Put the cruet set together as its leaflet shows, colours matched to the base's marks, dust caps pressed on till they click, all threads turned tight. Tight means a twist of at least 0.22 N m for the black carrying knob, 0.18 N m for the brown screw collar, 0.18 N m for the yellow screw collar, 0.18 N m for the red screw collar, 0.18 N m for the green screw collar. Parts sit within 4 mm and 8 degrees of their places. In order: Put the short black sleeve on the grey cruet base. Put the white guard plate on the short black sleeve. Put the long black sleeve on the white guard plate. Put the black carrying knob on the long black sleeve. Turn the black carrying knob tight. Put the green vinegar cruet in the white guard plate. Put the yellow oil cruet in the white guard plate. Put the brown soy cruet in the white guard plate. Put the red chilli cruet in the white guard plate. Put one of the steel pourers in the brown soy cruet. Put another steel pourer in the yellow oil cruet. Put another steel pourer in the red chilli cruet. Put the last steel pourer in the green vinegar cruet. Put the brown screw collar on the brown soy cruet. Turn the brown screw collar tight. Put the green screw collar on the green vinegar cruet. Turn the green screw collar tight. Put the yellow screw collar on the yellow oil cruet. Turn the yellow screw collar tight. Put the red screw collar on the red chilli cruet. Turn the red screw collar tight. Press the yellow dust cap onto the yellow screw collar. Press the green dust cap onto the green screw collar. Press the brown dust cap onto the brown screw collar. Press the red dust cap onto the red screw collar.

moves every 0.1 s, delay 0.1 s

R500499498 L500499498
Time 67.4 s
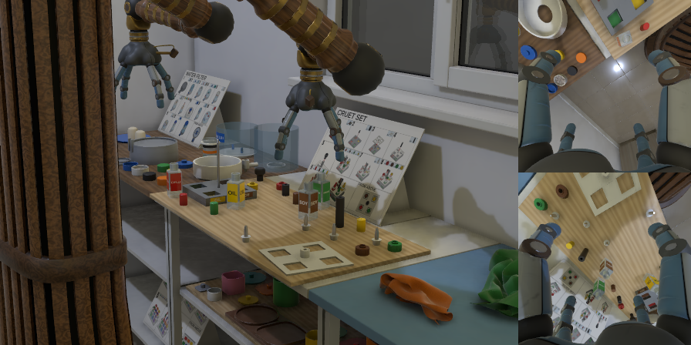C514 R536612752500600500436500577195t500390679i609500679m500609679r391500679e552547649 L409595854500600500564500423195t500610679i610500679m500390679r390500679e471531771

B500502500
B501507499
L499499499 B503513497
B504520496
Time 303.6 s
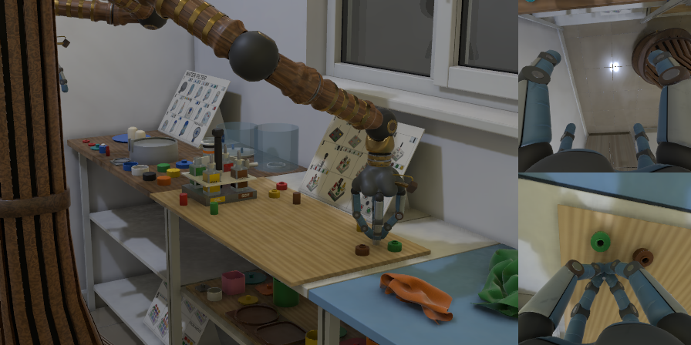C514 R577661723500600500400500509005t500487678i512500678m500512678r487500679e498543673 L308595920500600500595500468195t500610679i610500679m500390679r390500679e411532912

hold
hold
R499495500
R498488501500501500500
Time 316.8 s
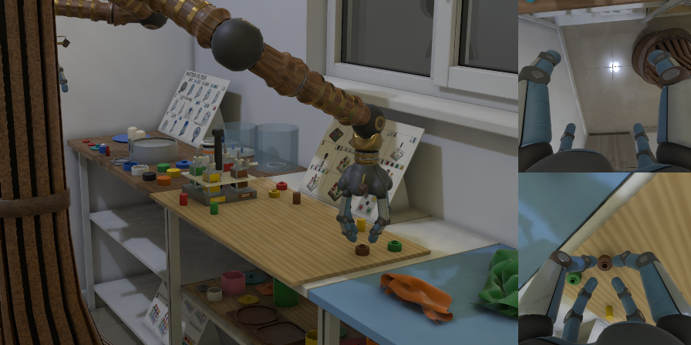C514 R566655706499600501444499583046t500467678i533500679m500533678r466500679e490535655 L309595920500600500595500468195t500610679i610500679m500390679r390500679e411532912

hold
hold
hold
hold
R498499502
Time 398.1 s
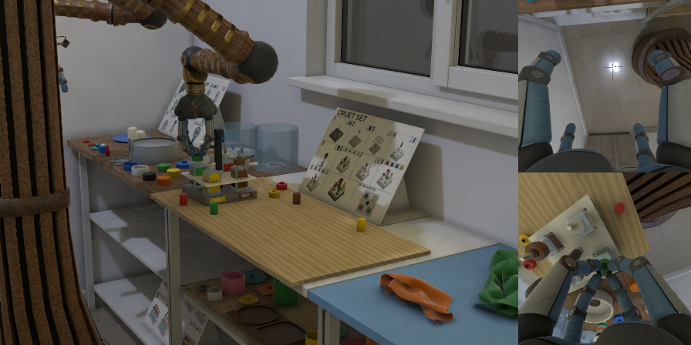C514 R453634840500600500433500574024t500478679i521500678m500522679r478500679e499556747 L308595920500600500595500468195t500610679i610500679m500390679r390500679e411532912

R500502498501537500500t500501500i501501501
R500500498500524500500
R499496499
R499495499500488500500
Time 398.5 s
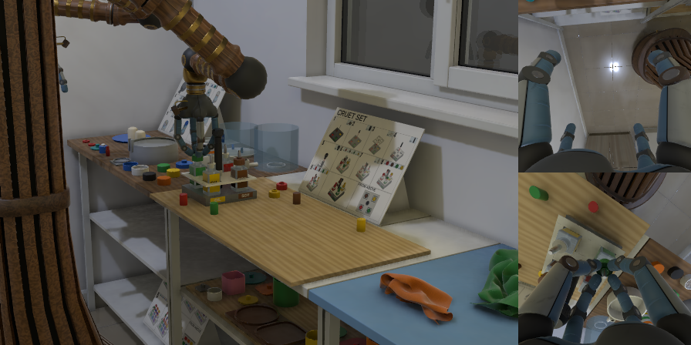C514 R453634840500600500476500597024t500478679i522500678m500522679r478500679e493564743 L308595920500600500595500468195t500610679i610500679m500390679r390500679e411532912

R500496499500467500500e518477509
R500498498500461500500e520473511
R500499498500465500500
R500502499500477500500t500499500
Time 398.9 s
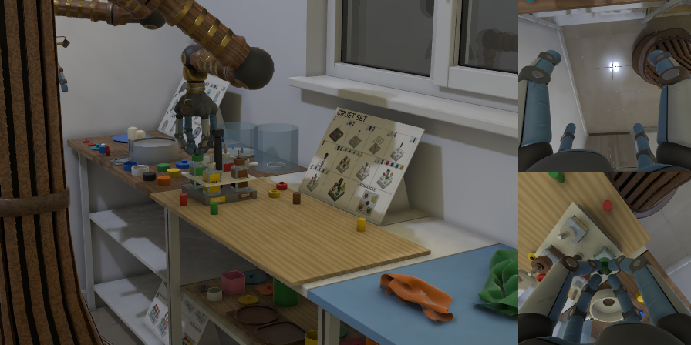C514 R453632840500600500448500585024t500479679i522500679m500522679r478500679e498557746 L308595920500600500595500468195t500610679i610500679m500390679r390500679e411532912

R499506499
R499505498500513500500
R500502498501535500500
R500502498501541500500e482524491
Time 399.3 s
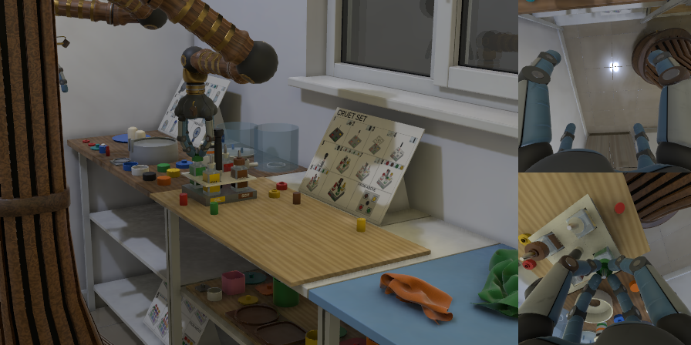C514 R453634840500600500432501574024t500478679i522500679m500522679r478500679e499556747 L308595920500600500595500468195t500610679i610500679m500390679r390500679e411532912

R500502498500537500500
R499500499500524500500
R499495499r501499500
R500495498500488500500
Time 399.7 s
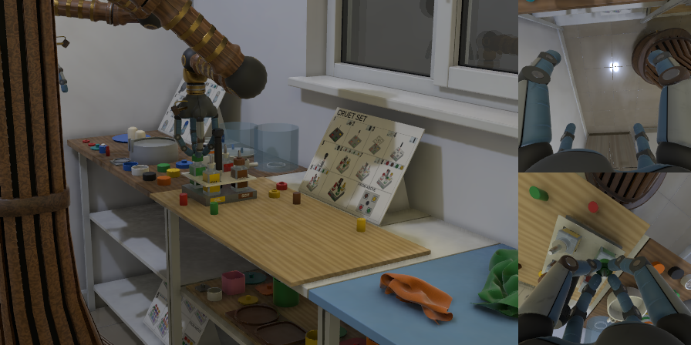C514 R453634840500600500474500597024t500478679i522500679m500522679r478500679e493564744 L308595920500600500595500468195t500610679i610500679m500390679r390500679e411532912

R500497498500467500500
R500499499500460500500e520474511
R500499499500465500500
R500501499500478500500
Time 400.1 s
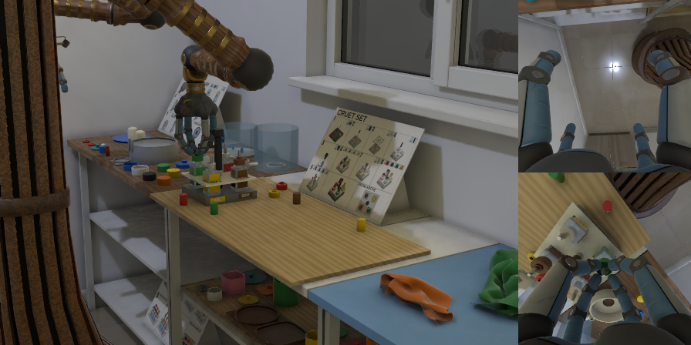C514 R453633840500600500442500581025t500478679i522500679m500522679r479499679e498557746 L308595920500600500595500468195t500610679i610500679m500390679r390500679e411532912

R499505498
R499505498500513500500
R499503498500534500500r499501500
R500503498500541500500e482524491
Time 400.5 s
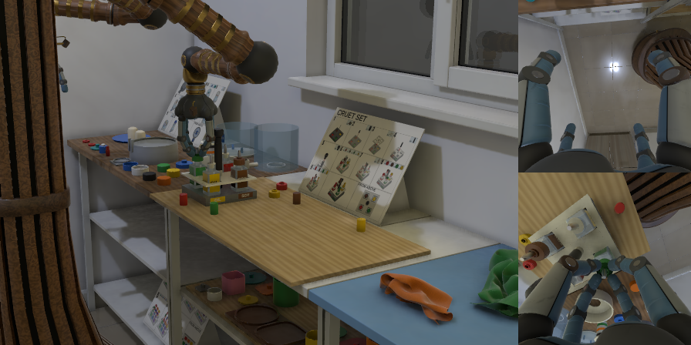C514 R453634840500600500433500574024t500478679i522500679m500522679r479500679e499556747 L308595920500600500595500468195t500610679i610500679m500390679r390500679e411532912

R500502498500537500500
R499500498500524500500
R499496499t500501500
R500495499500488500500r500499500
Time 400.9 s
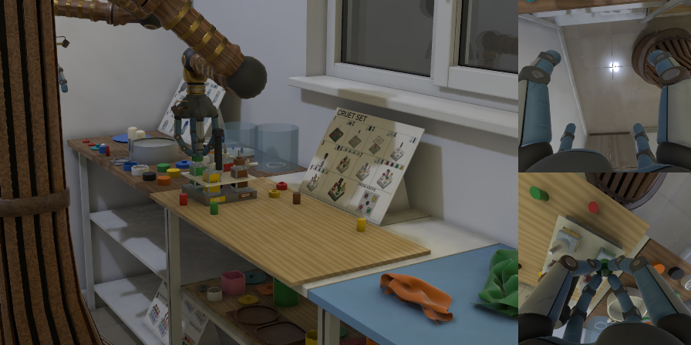C514 R453634840500600500474500597025t500478679i522500679m500522679r478501679e493564744 L308595920500600500595500468195t500610679i610500679m500390679r390500679e411532912

R500496499501467500500e518478509
R500498498501460500500e520474510
R500499498500465500500t500499500
R500502498500478500500
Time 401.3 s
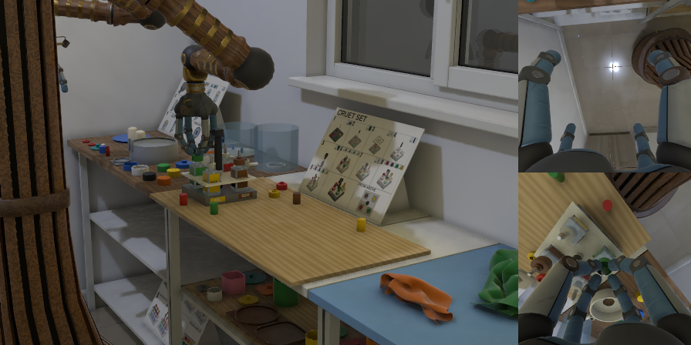C514 R453633840500600500442500581024t500479679i522500679m500522679r478500679e498557746 L308595920500600500595500468195t500610679i610500679m500390679r390500679e411532912

R499506499500491500500
R499505499
hold
Rm501500500
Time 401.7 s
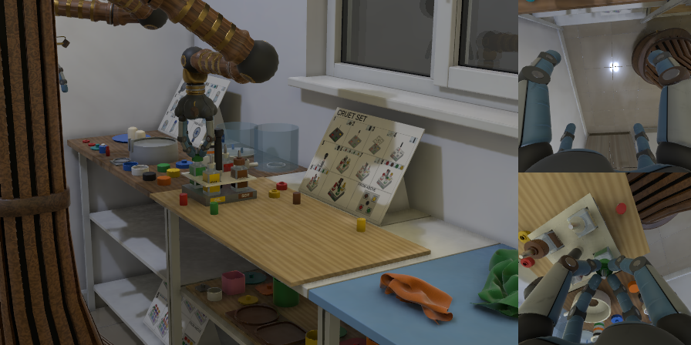C514 R453634840500600500426500568024t500478679i522500679m499522679r478500679e500554748 L308595920500600500595500468195t500610679i610500679m500390679r390500679e411532912

hold
R500502498500501500500t500501500
R500502498500515500500m501500501
R499503499500535500500r501500501
R499503499500541500500t500500501m500500501e482524491
